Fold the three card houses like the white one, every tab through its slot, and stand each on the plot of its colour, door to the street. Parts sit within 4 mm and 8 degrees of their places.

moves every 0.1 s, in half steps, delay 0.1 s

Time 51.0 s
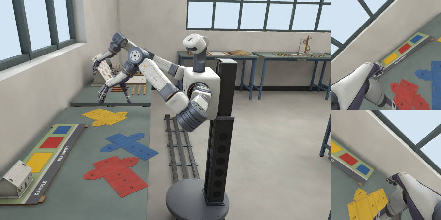C521 R403585635500600500400500496096t515488623i521606624m504606625r487607622l472604602e463571703 L442588513500600500600500504096t515512623i521394624m504394625r487393622l472396602e522592482

hold
R500496500 L500496500
R500484500e500484500 L500484500e500484500
R500466500e500466500 L500468500e500466500
R500452500e500454500 L500452500e498454501
R502444499e501450497 L502444499e494450502
R500450500e501452497 L500448500e496454501
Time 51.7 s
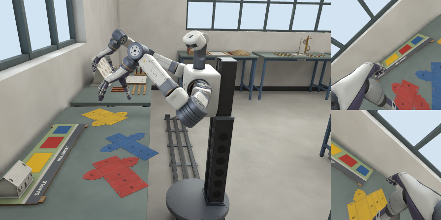C521 R402579635500600500400500496096t515488623i521606624m504606625r487607622l472604602e463565703 L442582513500600500600500504096t515512623i521394624m504394625r487393622l472396602e522586482

R500456500e500456500 L500458500e498458501
R500458500e500456500 L500458500e500456500
R500456500e500456500 L500456500e500456500
R500458500e500458500 L500456500e500456500
R500458500e500460500 L500460500e500458500
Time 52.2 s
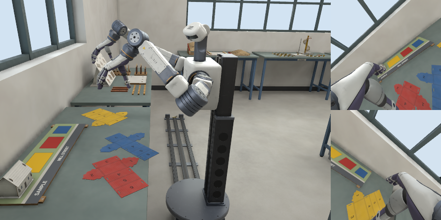C521 R402566635500600500400500496096t515488623i521606624m504606625r487607622l472604602e463553702 L442570513500600500600500504096t515512623i521394624m504394625r487393622l472396602e521575482

R500468500e499464503 L500468500e506462498
R500482500e499474504 L500482500e508472497
hold
L500500500
hold
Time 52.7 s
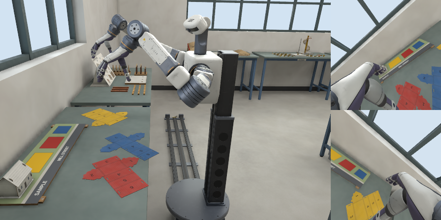C521 R403560635500600500400500496096t515488623i521606624m504606625r487607622l472604602e463546703 L442563513500600500600500504096t515512623i521394624m504394625r487393622l472396602e522567482

hold
R500498500
hold
Li499500500m500510500r500504501
Li497500500m500534493r500524499l501512505
Li495500500m501555471r501558481l504543504
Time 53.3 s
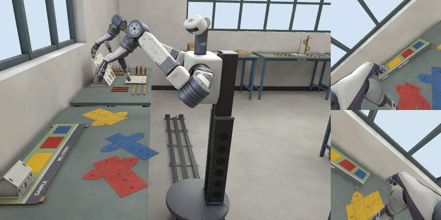C521 R403560635500600500400500496096t515488623i521606624m504606625r487607622l472604602e463546703 L442563513500600500600500504096t515512623i521394624m504396625r488394622l472396602e522567482

Li495500500m502549457r502560455l507563481
L500500500m502527461r503539450l506550456
Lm501508479l503523457
Lm500502493l500502475
Lm500501495r500500496l500500494
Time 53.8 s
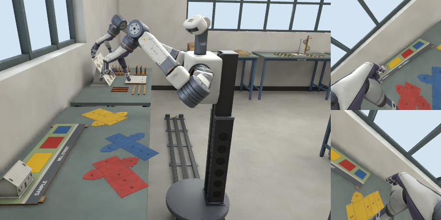C521 R403560635500600500400500496096t515488623i521606624m504606625r487607622l472604602e463546703 L442563513500600500600500504072t515512623i515395624m506456580r490461572l479462569e522567482

Lr500499496l500499496
Ri499500500m500496500
Ri497500500m500476497r500484501l500495502 Ll501500498
Ri496500500m501449480r500456492l502471507 Ll501500500
Ri495500500m502445456r502438465l506442491
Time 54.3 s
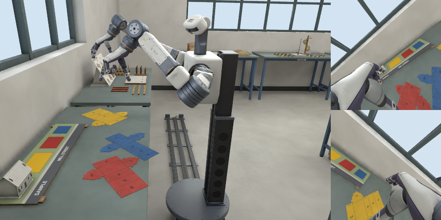C521 R403560635500600500400500496096t515488623i521606624m504604625r487606622l472604602e463546703 L442563513500600500600500504072t515512623i515395624m506457575r490460567l478461560e522567482

Rm502465456r503452448l507441463
Rm501487473r502478457l505467455
Rl501493468
Rm500499495r500500495l500501489
Rr500500498
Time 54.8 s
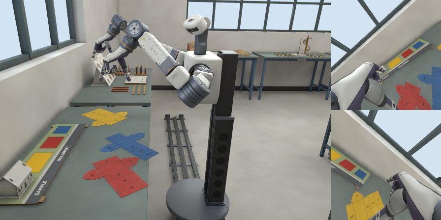C521 R403560635500600500400500496072t515488623i515605624m506544578r490540570l479539565e463546703 L442563513500600500600500504072t515512623i515395624m506457575r490460567l479461560e522567482

Rr500500498l500500498
R499500498r500500498l500500498
R502504493495500498500r500500498
R505510483486498496500l501500498
R507516472476498494500r500501499
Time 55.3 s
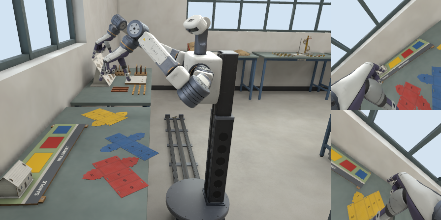C521 R403560634501600498400501496072t515488623i515605624m506544574r490540567l478539561e463546703 L442563513500600500600500504072t515512623i515395624m506457575r490460567l479461560e522567482

R509520461469498490500e498518511
R514522450461500486500e495524510
R520520442452502483500e494532513
R526518436443502476500e496542518
R533512433436504470500e496546518
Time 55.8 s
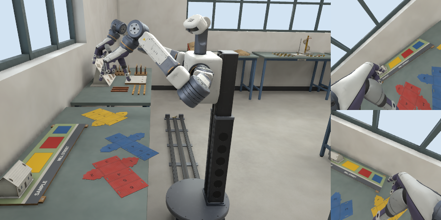C521 R407565620512593464401511494072t515488623i515605624m506544574r490540566l479539560e461552705 L442563513500600500600500504072t515512623i515395624m506457575r490460567l479461560e522567482

R537500432429506462500e500548523
R542486434421510452500e501556525
R542470445416512443500e504560528
R540456456413516433500e506566530
R531442474411516423500e508570529
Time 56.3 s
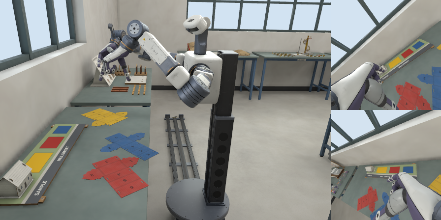C521 R418560602535540415411543484072t515488623i515605624m506543574r490540566l479539560e461565711 L442563513500600500600500504072t515512623i515395624m506457575r490460567l479461560e522567482

R520432495409516411500e512568528
R504428518406516402500e520574533
R485432541407516395500e525574534
R467442567407512389500e528572532
R451464588405510383500
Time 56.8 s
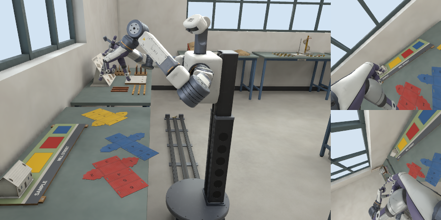C521 R419539605512443419459572444072t515488623i515605624m506543574r490540566l479539560e465582719 L442563513500600500600500504072t515512623i515395624m506457575r490460567l479461560e522566482

R433486604406508379500
R426516615405506377500
R424548620403506377500
R430580618405506381500
R441608614408508384500e551554529
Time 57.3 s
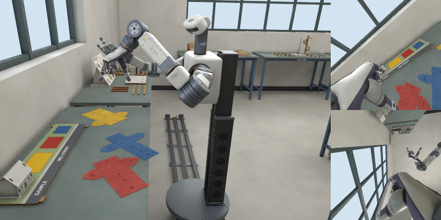C521 R398541635428433482510516402072t515488623i515605624m506543574r490540566l479539560e475599728 L442563513500600500600500504072t515512623i515395624m506457575r490460567l479461560e522567482

R458630608409510386500e554544532
R478648599410516390500e555540529
R499656585414520397500e552536526
R518660574421524403500e551530524
R534658564430530410500e549524523
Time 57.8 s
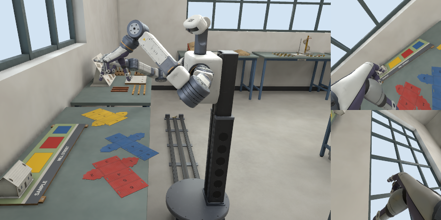C521 R390581662404525513475443422072t515488623i515605624m506543574r490540566l479539560e488610735 L442563513500600500600500504072t515512623i515395624m506457575r490460567l479461560e522567482

R546654562438534416500e548518521
R555642559449538423500e543512521
R562628554458540430500e538508518
R569614550466540436500e533506516
R570600543474538444500e531504516
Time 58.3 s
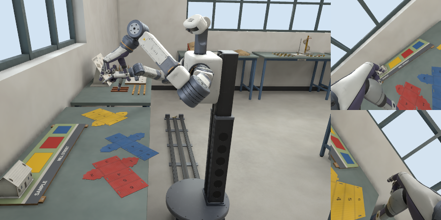C521 R405620677448585509417453469072t515488623i515605624m506543574r490540566l479539560e501615741 L442563513500600500600500504072t515512623i515395624m506457575r490460567l479461560e522567482

R568582537479534452500
R566570530483532457500
R558554526487528464500
R550542521492522471500
R540530516494516477500
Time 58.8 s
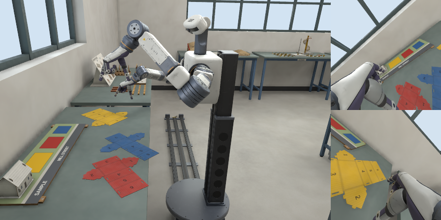C521 R424639685486599502401486501072t515488623i515605624m506543574r490540566l479539560e508616745 L442563513500600500600500504072t515512623i515395624m506457575r490460567l479461560e522567482

R527520510497512484500
R515510505499506492500
R505504502499502496500
hold
R498500501
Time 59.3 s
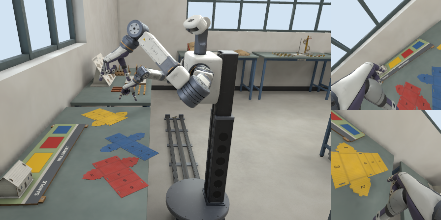C521 R429643687496600500400496508072t515488623i515605624m506543574r490540566l479539560e510615746 L442563513500600500600500504072t515512623i515395624m506457575r490460567l479461560e522567482

hold
hold
R500502500t500508502i500486502 L498512518500512500500t500492502i500514502
Rt500512501i500483498 L495526540500524500500t500488501i500516500
R500504500t500511501i500485496 L493540564500530500500t500489501i500510501
R500504500t500510498i500487485 L490546580500530500500t500490499i500504499
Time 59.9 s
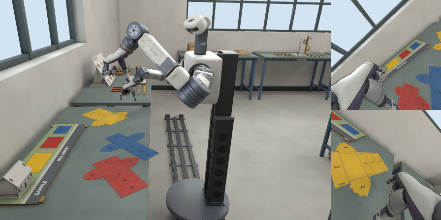C521 R429643687496600500400496508059t515494625i515593625m506543574r490540566l479539560e510615746 L442565517500600500600500496059t515506625i515407625m506457575r490460567l479461560e522567482

R500506500t500509493i501488485 L489552589500530500500t500492501i500511500m500500499r500500499l500500499
R498506501t500512486i501489488 L489554589500530500500t500497500i500502499
R498506501t500511484i501490495 L490554584502528499500t499499499
R500504500t501512488i501490499 L490554584502528499500
R502504499t501512494i501488500 L490552584500530500500m500500501l500500501
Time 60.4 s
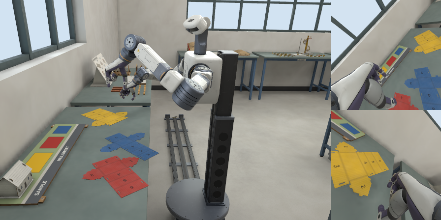C521 R429645687496600500400496508031t516513612i516574607m506543574r490540566l479539560e511616746 L439578538500600500595500470046t515495624i515413624m506457574r490460566l479461559e516570483

R500504500t501511498i500495500 L488552587501530502500e459510517
R500506500t501510499i501495500 L489554589501530502500t501500500e459510517
R500506500t501507500i500497500 L490552584502528499500
R500506500t501507500 L490554586502528499500
R500504500t500500499i501495498m500500499r500500499l500500499 L490552584500530500500
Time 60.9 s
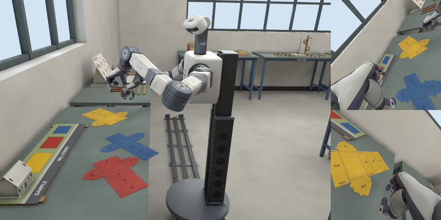C521 R429646687496600500400496508009t517529606i518563608m506543574r490540566l479539560e511616745 L436592561500600500584500446047t515495623i515411624m506457575r490460566l479461560e505573488

R500506500502500499500t500499500i500499500m500501500r500500499l499500500 L488554587500530500500
Rt500501500m500500501r500499500l500500501 L488552587500530500500
R500506500t500501500i500498500m500500501r500500501l501500500 L490552586501528502500
Rt501509496i502491495m500500498r500500498l501500498 L490552584501528502500
R500506500t500502499i500498499m500500499r500501500l500500499 L490554586502530499500e447524549
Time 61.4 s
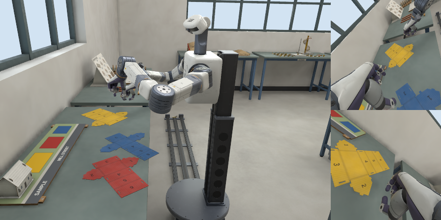C521 R429647687496600501400496508006t518531606i518561608m506543574r490540566l479539560e511617745 L433606583500600499567500426047t515495623i515411624m506457575r490460566l479461560e491580497

R500504500t500500501i499503501m500500501l500500501 L488554587502530499500e450522550
R500506500r500500501l500500501 L490552586501528502500
R500506500m500500501 L490554586501528502500
L490552584500528500500
R500504500 L490552584500530500500
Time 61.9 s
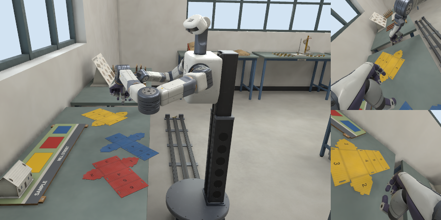C521 R429649687496600501400496508004t518533606i518560607m506543575r490540566l479539560e512617745 L431620605500600500546500411047t515495623i515411624m506457575r490460566l479461560e477587511

R500504500 L490552586500530500500
R500506500 L490552586500528500500
R500506500 L488552587501528502500
L490552584503530501500
R500504500 L491548577502530499500
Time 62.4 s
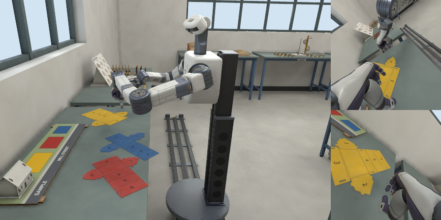C521 R429650687496600501400496508004t518533606i518561607m506543575r490540566l479539559e512617745 L428632625501600499524499403047t515495623i515411624m506457575r490460566l479461560e467595531

R500504500 L493542568500528500500e481516577
R500504500 L494534555501528502500e485508565
L495524540501526502500
L497514522501518502500
hold
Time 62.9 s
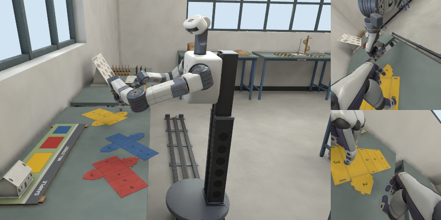C521 R429651687496600501400496508004t518533606i518561607m506543575r490540566l479539559e512618745 L426643644500600500495500400047t515495623i515411624m506457575r490460566l479461560e463599549

hold
hold
hold
hold
B500503506
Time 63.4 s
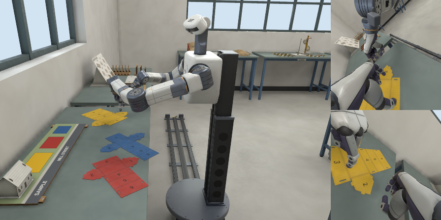C521 R429651687496600501400496508004t518533606i518561607m506543575r490540566l479539559e512618745 L426644645500600500492500400047t515495623i515411624m506457575r490460566l479461560e462599551

B500510517
B500517530
B500524542
B501530552
B503536560
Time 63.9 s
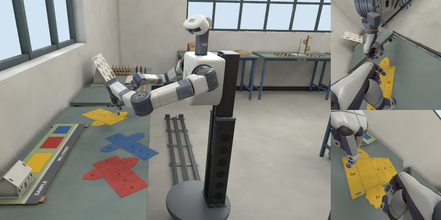C521 R423651666496600500400496498004t518533606i518561607m506543575r490540566l479539559e503618734 L425644623500600500502500400047t515495623i515411624m506457575r490460566l479461560e469599537

B505540568
B507544574
B510545576
B513545578
B515545579
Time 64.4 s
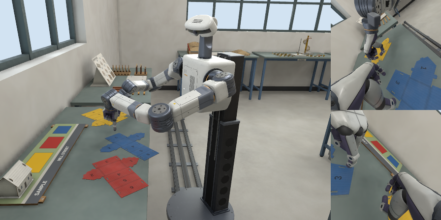C521 R415651606496600500404496472004t518533606i518561607m506543575r490540566l479539559e475618695 L427644565499600500528500404047t515495623i515411624m506457575r490460566l479461560e492599495

B517541574
B518537570
B518533564
B517528556
B515522546
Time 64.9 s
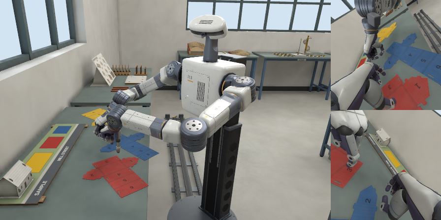C521 R417651545497600499415497448004t518533606i518561607m506543575r490540566l479539559e452618645 L440644509499600500552500415047t515495623i515411624m506457575r490460566l479461560e522599457

B512515535
B508510523
B503505511
hold
hold
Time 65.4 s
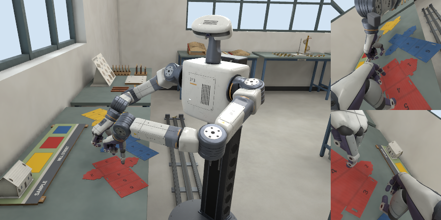C521 R420651524497600499420496440004t518533606i518561607m506543575r490540566l479539559e444618623 L446644490500600500560500420047t515495623i515411624m506457575r490460566l479461560e536599444

hold
hold
hold
hold
hold
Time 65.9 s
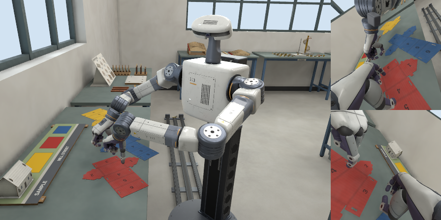C521 R420651525497600498420496440004t518533606i518561607m506543575r490540566l479539559e444618623 L446644491500600500560500420047t515495623i515411624m506457575r490460566l479461560e535599444

hold
R499510498 L499516498
R501518497 L501534496
R501530497 L502552495
R501536496 L502562495
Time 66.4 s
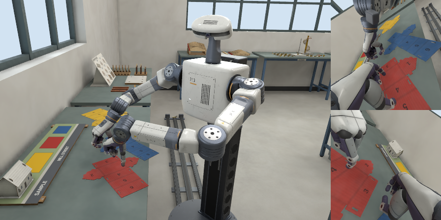C521 R420653525497600498420496440004t518533606i518561607m506543575r490540566l479539559e445618623 L446648490500600500560500420047t515495623i515411624m506457575r490460566l479461560e536601445

R501540496 L502570493
R501540496 L500566494
R501538496 L501550496
R501532496498500501500 L501530497
R499524498 L500520500
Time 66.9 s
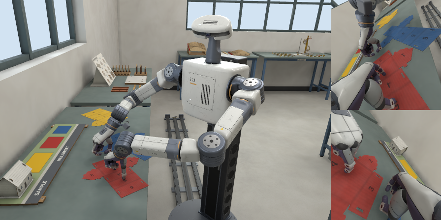C521 R420663523497600498420496440004t518533606i518561607m506543575r490540566l479539559e447622622 L446663489500600500560500420047t515496623i515411624m506457575r490460566l479461560e537609448

R499520498 L502522499t497500500
L502524499t496500500
R497506497
L501524497501500497500
Lt496499500
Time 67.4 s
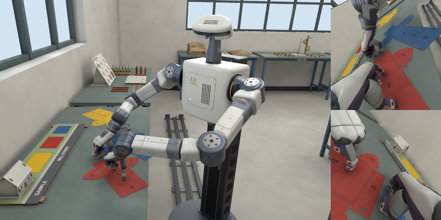C521 R421666523496600497420495440004t518533606i518561607m506543575r490540566l479539559e449624622 L446663489499600499560500420047t515497623i515412624m506457575r490460566l479461560e537609448

R497502499
Lt496498500
Li501498501
R495504498
Lt496498499
hold
R495502498 Lt496498499i501498500
